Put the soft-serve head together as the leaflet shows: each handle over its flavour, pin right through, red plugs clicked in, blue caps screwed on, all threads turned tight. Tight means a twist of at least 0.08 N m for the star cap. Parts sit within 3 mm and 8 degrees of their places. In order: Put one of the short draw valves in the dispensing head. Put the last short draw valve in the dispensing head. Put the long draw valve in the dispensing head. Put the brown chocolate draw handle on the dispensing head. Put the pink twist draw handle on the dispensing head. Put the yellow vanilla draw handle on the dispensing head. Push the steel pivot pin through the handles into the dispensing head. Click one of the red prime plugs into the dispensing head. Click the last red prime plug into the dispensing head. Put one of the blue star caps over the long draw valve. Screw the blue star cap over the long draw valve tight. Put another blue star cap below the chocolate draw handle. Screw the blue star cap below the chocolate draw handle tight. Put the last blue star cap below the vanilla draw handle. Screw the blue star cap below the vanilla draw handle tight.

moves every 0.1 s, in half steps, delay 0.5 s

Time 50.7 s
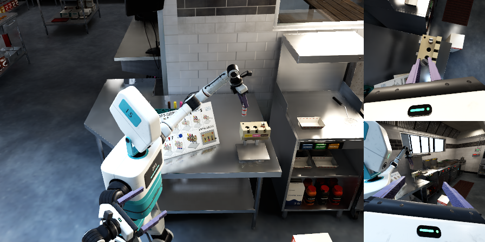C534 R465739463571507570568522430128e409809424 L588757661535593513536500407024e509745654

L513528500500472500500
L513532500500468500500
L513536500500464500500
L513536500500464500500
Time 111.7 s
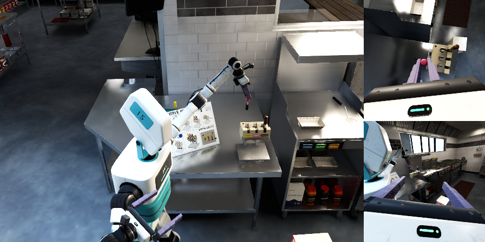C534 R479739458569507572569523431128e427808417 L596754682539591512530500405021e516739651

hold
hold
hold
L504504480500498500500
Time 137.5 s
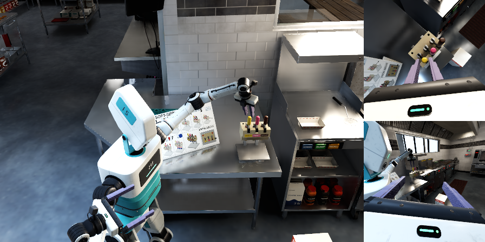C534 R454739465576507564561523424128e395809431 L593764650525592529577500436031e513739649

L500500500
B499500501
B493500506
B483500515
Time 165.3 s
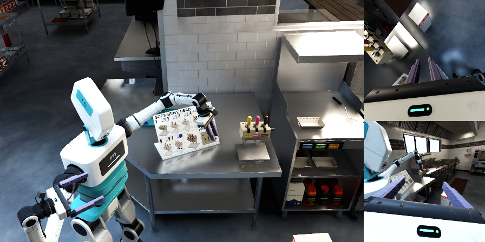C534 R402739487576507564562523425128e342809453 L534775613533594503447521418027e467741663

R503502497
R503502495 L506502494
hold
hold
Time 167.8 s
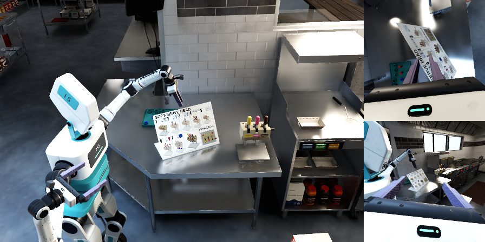C534 R397739505560507580577523440128e347809458 L489768694532594515500516401034e408746705

L483576571496474495500
L484580566496474495500
L485582564497474497500
L486582561497474497500
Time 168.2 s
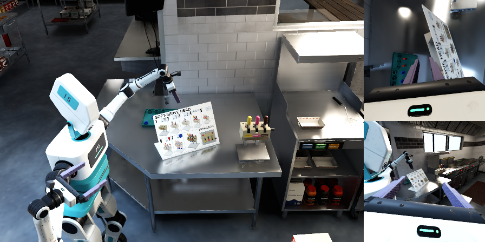C534 R397739505560507580577523440128e347809458 L484776716531593519524512404034e400753711

L486582561496474495500
L485582562496476495500
L485582562494476496500
L486580559494476496500
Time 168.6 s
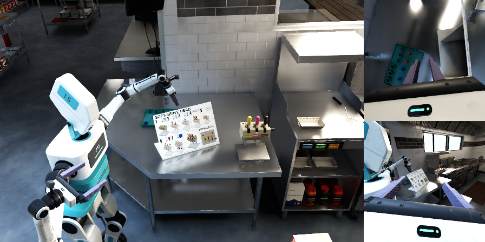C534 R397739505560507580577523440128e347809458 L480793732530593523544508410034e392762716

L488572554497480497500
L495560542499484496500
L502548527
L504534513
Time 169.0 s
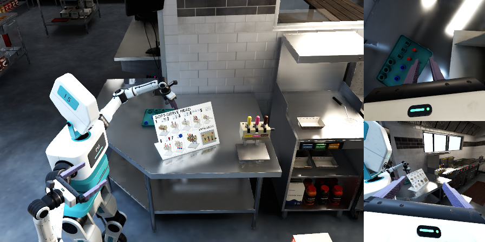C534 R397739505560507580577523440128e347808458 L476811746527593526561504421034e386767718

L504516505500500500500
hold
hold
hold
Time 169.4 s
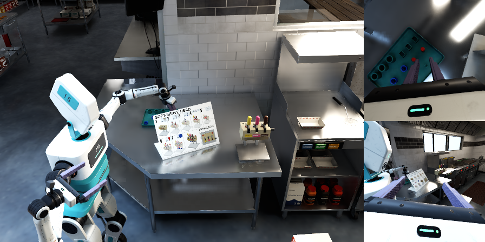C534 R397739505560507580577523440128e347808458 L474826757526593527572500430034e385769718

hold
L512500511
L523500520
L528500522
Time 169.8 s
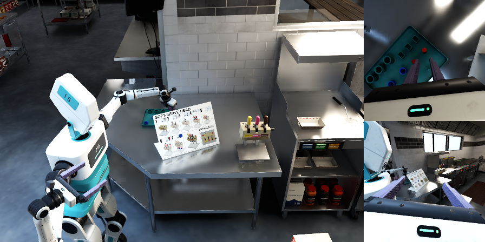C534 R397739505560507580577523440128e347809458 L475832759526593527573500432034e386769718

L525500519
L514500512
hold
L501500502502500499500
hold
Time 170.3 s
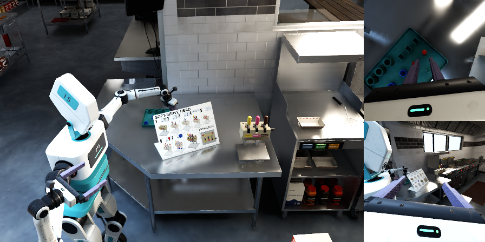C534 R397739505560507580577522440128e347809458 L476832761526593527573500432034e389768717

L500502500
L503512503
L504522507
L508528510
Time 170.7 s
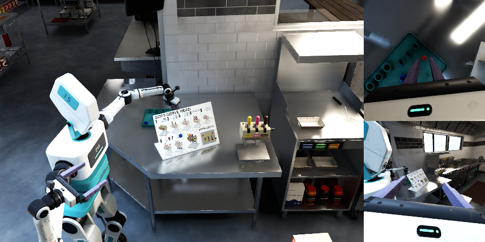C534 R397739505560507580577523440128e347809458 L481832764526593527573500432034e395767715

L509532510
L509528508
L508522506
L503512503
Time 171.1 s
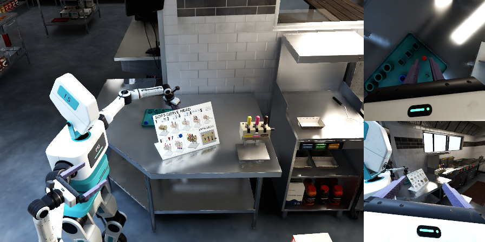C534 R397739505560507580577523440128e347809458 L481833765526593528573500432034e395767715

hold
hold
L500500500500500500466
hold
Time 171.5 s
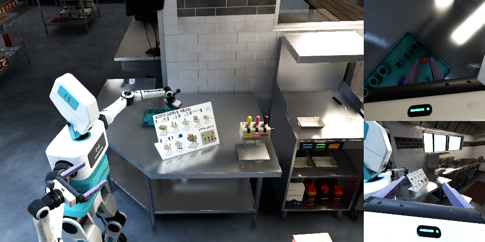C534 R397739505560507580577523440128e347809458 L483840767526593528573500432034e399768713

hold
hold
hold
hold
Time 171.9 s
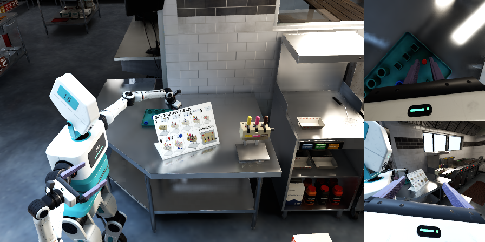C534 R397739505560507580577523440128e347809458 L483841767526593528573500432034e400768713

hold
hold
L500480500
L500458500
L499442498
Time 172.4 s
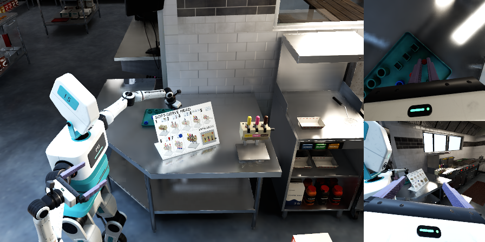C534 R397739505560507580577523440128e347809458 L483841767526593528573500432017e401768713

L502434493500502500500
L505432477
L510432459500504500500
L514428445501506502500
L516424434501508502500
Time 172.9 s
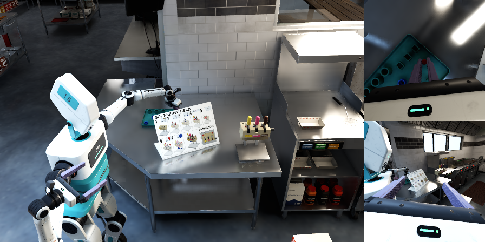C534 R397739505560507580577523440128e347809458 L483837767526593528573500432017e400767713

L519422429500508500500
L517422431498508501500e514474491
L517422431498508501500e517468488
L517422431500506500500
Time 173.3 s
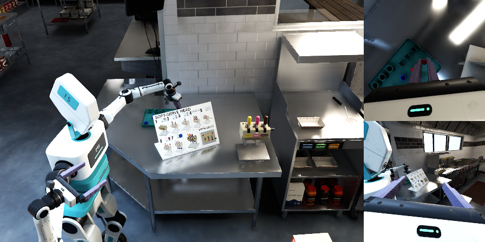C534 R397739505560507580577523440128e347809458 L485820761527592527571500430017e397765714

L515422430501506502500
L517422429500508500500
L517424431500508500500
L517424429498508501500
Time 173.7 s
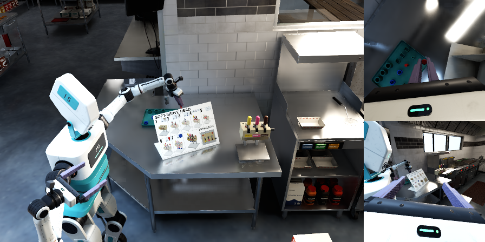C534 R397739505560507580577523440128e347808458 L489802745528593525567500426017e399761713

L519428424498508501500
L520434420500508500500
L522446413500508500500
L524458406500510500500e527464462
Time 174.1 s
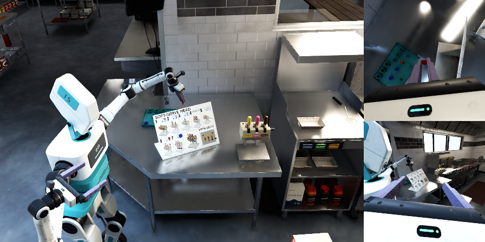C534 R397739505560507580577523440128e347808458 L493785730530592524563500422017e403754710

L525474401500510500500
L524486400500510500500
L523504398500510500500
L525518397498510501500
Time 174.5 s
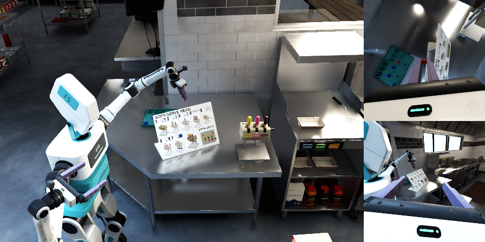C534 R397739505560507580577523440128e347809458 L497771715531593522558500419017e411746702

L525532401498508501500e524500471
L524542406500508500500e523502474
L523546408499508498500
L521550409498508501500
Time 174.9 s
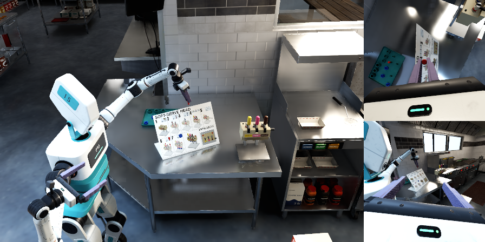C534 R397739505560507580577523440128e347809458 L502764693532593520552500415017e417740694

L521552409498508501500
L523550408499508498500
L520550413499508498500
L517546418498508501500e522508459
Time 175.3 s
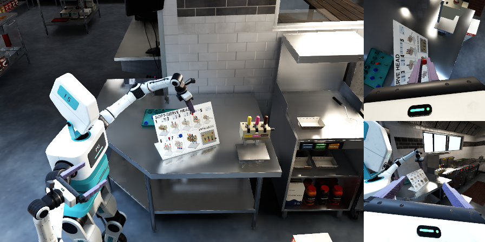C534 R397739505560507580577523440128e347808458 L509772669533593518546501411017e424740687

L515536438498506501500
L510522459500504500500
L504512480
hold
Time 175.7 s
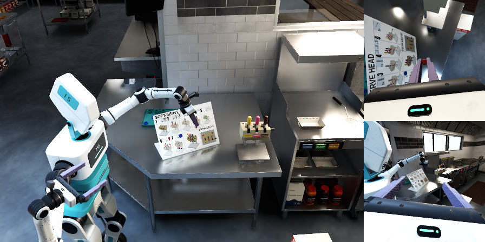C534 R397739505560507580577523440128e347809458 L514783649534593516541500409017e430743679

hold
hold
B502500496
B506500486
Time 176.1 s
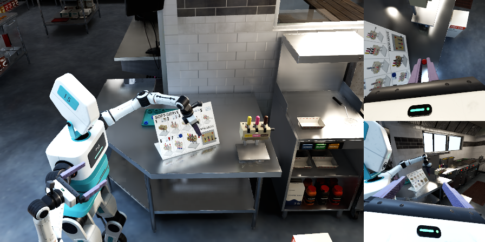C534 R397739505560507580577523440128e347808458 L516790637534593514538500407017e435745671

B512500472
L503500495 B518499459
R501502497 B523499447
B527499438
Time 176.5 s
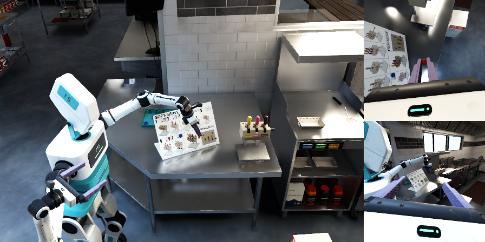C534 R397739505560507580577522440128e347808458 L517790636535593514537500407017e435745671

R499500498 L501500497 B529498432
B530498430
L499500498 B530498430
R498500501 L500500500499502498500 B528498434
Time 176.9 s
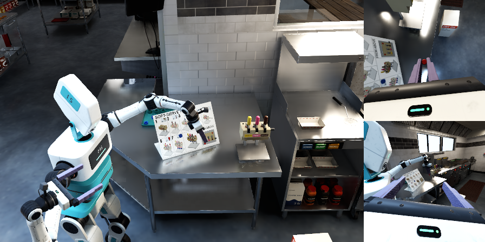C534 R394739499568507573571522433128e342809457 L527790617536593510528500404017e446745662

L501500502 B525498441
B521499451
L499498503 B516500463
B510500477
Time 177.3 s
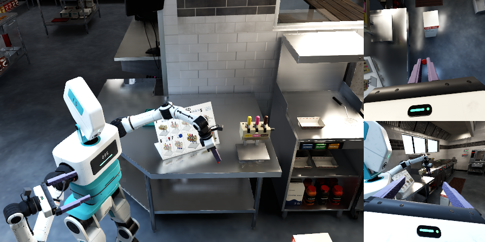C534 R387739485582507557555523419128e328809456 L542790573537593503507500400017e472745635

R501498502 L499498504
R503498501 L499498504 B505500504
B513500515
R504502499 B523500524
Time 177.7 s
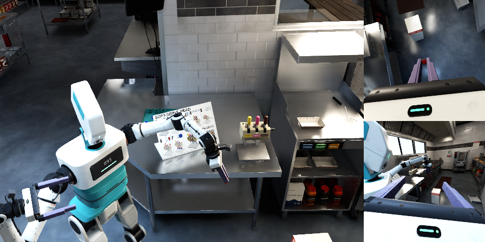C534 R379739476590507543540523411128e315809458 L547790536538593496489500401017e490745607

L506506498501498502500 B533501534
R504502499 B542502542
L503502501 B549502550
L503502501 B554503557
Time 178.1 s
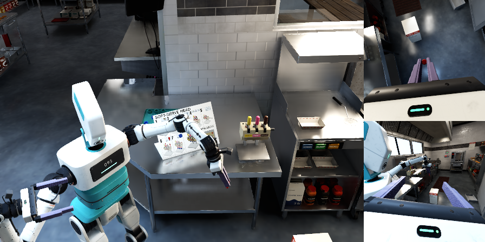C534 R380739474591507541539522411128e313808458 L548789532538592495487500401017e493745602

B559503562
B563504565
R503500501 L501502502 B566504568
B567504570
